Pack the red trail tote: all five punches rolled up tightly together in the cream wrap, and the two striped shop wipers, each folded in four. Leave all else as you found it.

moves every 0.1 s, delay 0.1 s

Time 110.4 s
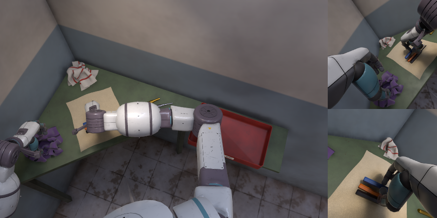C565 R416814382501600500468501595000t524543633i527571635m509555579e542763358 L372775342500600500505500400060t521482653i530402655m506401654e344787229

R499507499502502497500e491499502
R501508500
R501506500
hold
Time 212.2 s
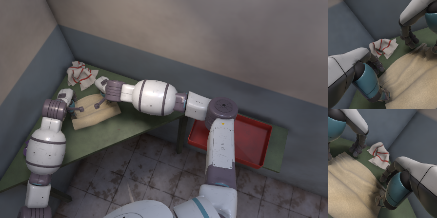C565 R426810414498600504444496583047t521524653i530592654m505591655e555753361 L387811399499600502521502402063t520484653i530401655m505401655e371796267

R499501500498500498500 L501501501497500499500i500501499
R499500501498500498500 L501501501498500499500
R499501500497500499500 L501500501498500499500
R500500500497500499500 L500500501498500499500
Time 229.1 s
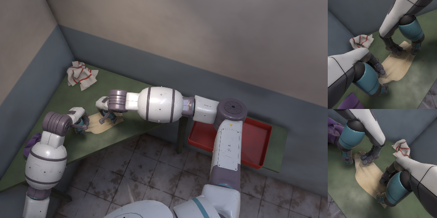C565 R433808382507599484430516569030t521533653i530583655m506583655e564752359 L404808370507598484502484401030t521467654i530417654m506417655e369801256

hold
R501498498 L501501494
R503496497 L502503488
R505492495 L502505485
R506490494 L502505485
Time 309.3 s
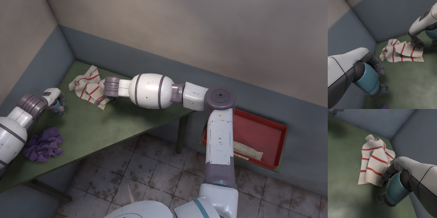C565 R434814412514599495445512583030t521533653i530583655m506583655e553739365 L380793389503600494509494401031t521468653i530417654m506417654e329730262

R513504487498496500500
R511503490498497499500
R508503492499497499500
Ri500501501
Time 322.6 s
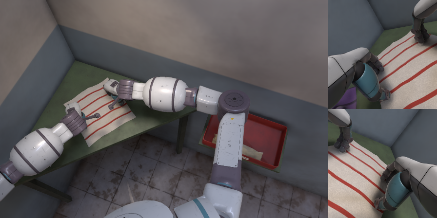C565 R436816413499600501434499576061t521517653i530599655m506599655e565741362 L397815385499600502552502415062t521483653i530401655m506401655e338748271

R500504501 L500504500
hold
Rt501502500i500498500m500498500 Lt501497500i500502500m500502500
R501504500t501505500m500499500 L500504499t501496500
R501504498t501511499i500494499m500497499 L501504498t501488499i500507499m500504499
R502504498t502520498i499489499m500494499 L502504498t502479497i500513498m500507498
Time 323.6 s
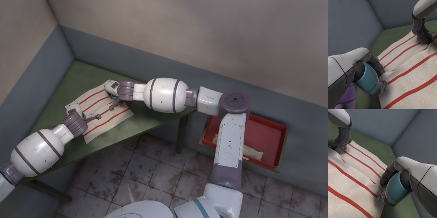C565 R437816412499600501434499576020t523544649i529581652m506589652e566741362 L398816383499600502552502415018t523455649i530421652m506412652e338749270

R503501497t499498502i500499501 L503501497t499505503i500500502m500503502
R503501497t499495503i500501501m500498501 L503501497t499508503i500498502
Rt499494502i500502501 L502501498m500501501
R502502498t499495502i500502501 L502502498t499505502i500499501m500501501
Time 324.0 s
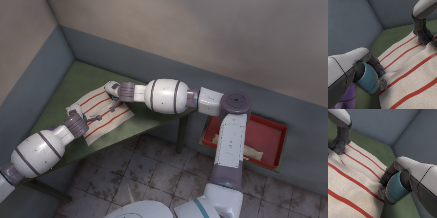C565 R438816411499600502434498576013t523546650i529577652m506583652e567741361 L399816382499600502552502415014t523455650i530423653m506418653e338749270

R502502497i500501501m500498501 L502502498t499502502
R502502497t500499501i500499501 L502502497t500499500i500502500m500502500
R502503497t500503500i500496500m500497500 L502503497t500496499i500505499m500503500
R502503497t501511497i500491498m500495499 L502503498t501491498i500508498m500505499
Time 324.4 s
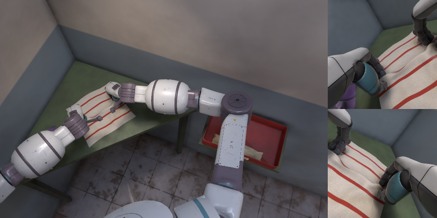C565 R438816410499600502435498576016t522543651i529578654m506580654e568741361 L400816381499600502552502415016t522457651i530422654m506420654e338749270

R502503497t502516495i500489496m500493498 L502502498t501489497i500508498m500505499
R501502497t502515495i500490497m500493498 L502502498t502485495i500510497m500506499
R501502497t501512496i500491497m500495499 L502502497t501487495i500509497m500506499
R501502497t501512495i500490497m501495499 L502501497t501487495i499510497m500505499e499497501
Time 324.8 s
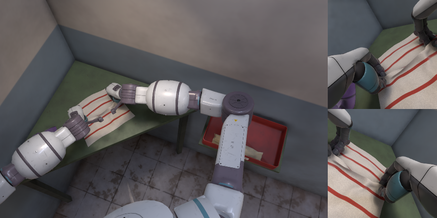C565 R439816409499600502435498576000t523552649i530572652m506574652e569742361 L401816381499600502552502415000t523449649i530429652m506426652e338750269

R502502497t501513495i500488496m501495499e502497500 L502501497t501487495i499511497m500504499
R502502497t501514495 L502502498t501486495i499512496m500504499
R502502498i499487496m500495499 L502502498t501485495i500513496m500505499
R502503497t501515494 L502502498t502484494
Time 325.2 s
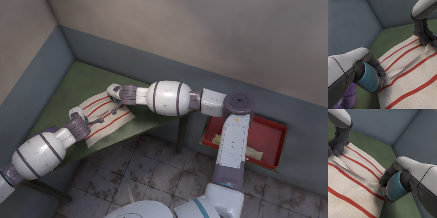C565 R440816408499600502435498576000t523553649i530571653m506572653e569741361 L401816379499600502552502415000t523448650i529430653m506429652e338749270

Ri499486495m500494498 L502502498t502483494i500514495m501505498
R501503498t501516494i500486495 Lm501506498
Li499515495
Lt501482493
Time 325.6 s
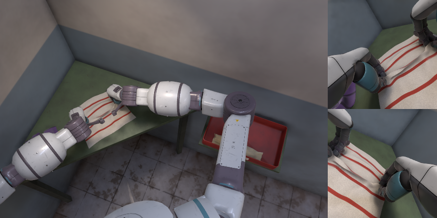C565 R440816407499600502434498576000t523553650i529571653m506571653e570741360 L402816379499600502552502415000t523448650i530429653m506430653e338749269

Rt501517493i500485495m500494498 Li500516494m500506498
L500503500
Lt502481492m500506497
Rt501518493i499485494m501494498 Li499516494
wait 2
R501502501t501519492i499484494m500493497 L500502500m500506498
R500501501 L500500500
R500498501499499500500 L500497500499500500500t502480492
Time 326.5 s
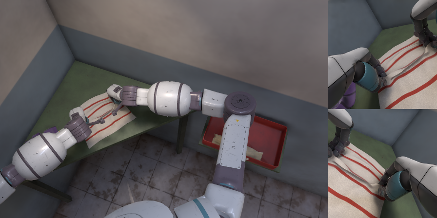C565 R440816407499600502434498576000t523552651i530571654m506570653e570741360 L402816379499600502552502415000t523448651i530430654m506431653e338749269

R500494500 L500493500499501500500m501506497
R501490501500499499500 L500490501i499517493
R500488500 L499488501499501499500m501506497
R500487500499500499500 L499487500
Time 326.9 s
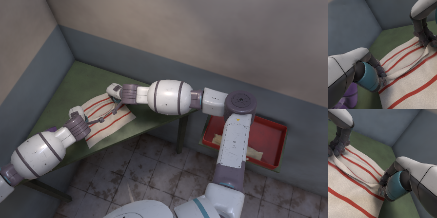C565 R440813407499600501433499575000t523552651i530570654m506569653e571740360 L402813379499600501551501414000t523448651i530430654m506432653e338748270

R500487500 L499486501499501500500
R500485501 L499485502500502500500
R500484501500501500500e500490502 L498483503500503500500
R500482501500502500500 L498483503
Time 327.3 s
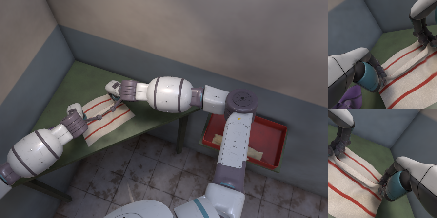C565 R440807407500600500434500575000t523552651i530570654m506569653e571737361 L402807379500600500549500413000t522448651i529430654m506432653e337745270

R499481500500502500500 L497481504500503500500e497487502
R499482500499503500500 L497481505500503500500
R500481501 L497481505500503500500
R500480501500502500500 L498481505499503499500
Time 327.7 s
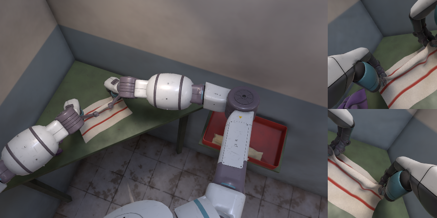C565 R440799407500600500436500577000t523552651i530570654m506569653e571734362 L401799381500600500546501411000t522448651i529430654m506432653e335741270

R500481501500502499500 L497482504499503499500
R499482500500503500500e499490502 L497481505500503500500
R499481500500503500500e499489502 L497481505500503500500
R500481501500503500500e499490502 L498481505500503500500
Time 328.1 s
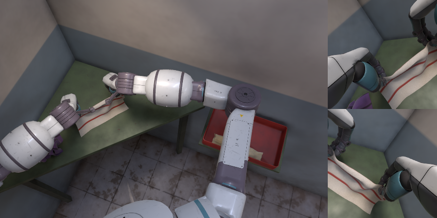C565 R440791407500600500439500579000t523552651i530570654m506569653e571730362 L400791383500600500542500409000t522448651i529430654m506432653e335737270

R500481501e498490502 L498482504500503500500
R500483501500502499500 L498483504500503500500
R499485500500502500500 L498484504500503500500
R499490500 L499490502e499492501
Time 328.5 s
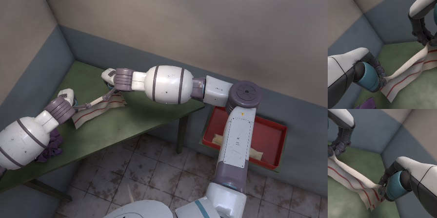C565 R440784408500600500442500581000t523552651i530570654m506569653e571726363 L399783385500600500537500407000t522448651i529430654m506432653e334733270

R500494500500501500500 L499494501
R500497500
R500499500
hold
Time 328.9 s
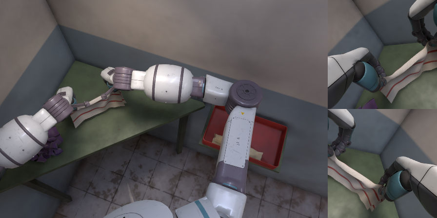C565 R440781407500600500443500582000t523552651i530570654m506569653e570725363 L399781385500600500536500407000t522448651i529430654m506432653e334731271

hold
hold
hold
hold
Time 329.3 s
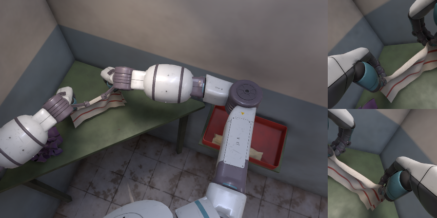C565 R440781408500600500443500582000t523552651i530570654m506569653e570725363 L398781385500600500537500407000t522448651i529430654m506432653e334731271

hold
hold
hold
hold
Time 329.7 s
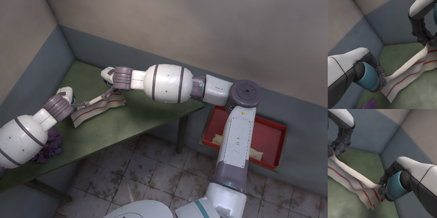C565 R440781408500600500443500582000t523552651i530570654m506569653e570725363 L398781385500600500537500407000t522448651i529430654m506432653e334731271

hold
hold
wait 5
R501500498 L501500499500501500500
R502501495 L501501496
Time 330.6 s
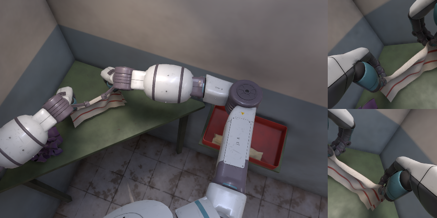C565 R440781408500600500443500582000t523552651i530570654m506569653e570725363 L398781385500600500537500407000t522448651i529430654m506432653e334731271

R504502490499501499500 L503501491499501499500
R506502486498502499500 L504502487499501499500
R507502482498502499500 L505502485498502499500
R508503479498502499500 L506503483498503499500
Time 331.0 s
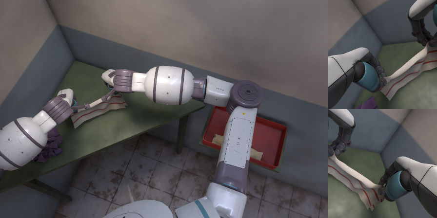C565 R442782404501600499444502583000t523552651i530570654m506569653e572725363 L400782382501600499535499406000t522448651i529430654m506432653e333732269

R509503479498503499500 L507503482497503499500
R509503479497503499500e507498498 L507504481497502499500e496498492
R508503478497502499500e506497498 L507503482497502499500
R508503479497502499500e506498498 L506503483498502499500
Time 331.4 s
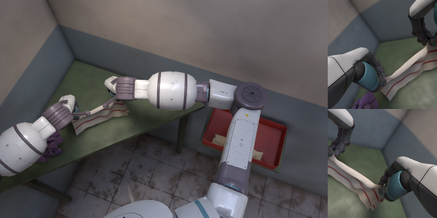C565 R445783395502600496447504585000t523552651i530570654m506569653e575726361 L402783374502600496532495405000t522448651i529430654m506432653e331732266

R508505481497502498500 L506504484497502498500
R506504484497502498500 L505505486497502498500
R504507488497501498500 L503507490497502499500
R503509493497501498500 L502509494496501499500
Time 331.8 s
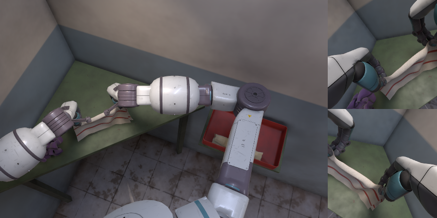C565 R449785387503600492449508586000t523552651i530570654m506569653e577726361 L405784368504600492529492405000t522448651i529430654m506432653e329732263

R501510498496500498500 L501509499496500498500
R500511500496500499500 L500510501496500498500
R499512502496500499500 L499511502496500498500
R499512503496500498500 L498512503496500498500
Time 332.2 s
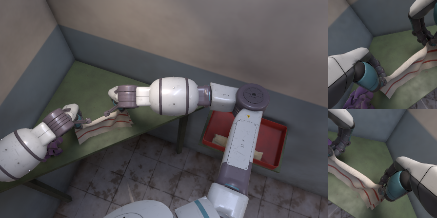C565 R449789385505599487450514586000t523552651i530570654m506569653e577727361 L405788366506599487528486405000t522448651i529430654m506432653e330734263

R497512506496500498500 L497513506496500499500e503501505
R496514508496500498500 L497514508496500499500
R496515511496500498500 L496514511496500498500
R496516512495500498500 L495516511496500498500
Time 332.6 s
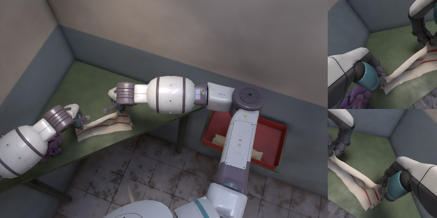C565 R448794387508598482450520585000t523552651i530570654m506569653e574729361 L405793368508598481527480406000t522448651i529430654m506432653e331735265

R495515512496500499500 L494515512496500498500
R495514512496500499500e489503503 L495515512496500498500
R495514512496500498500e487501504 L495514512496500498500
R495513513496501498500 L495514512496500499500
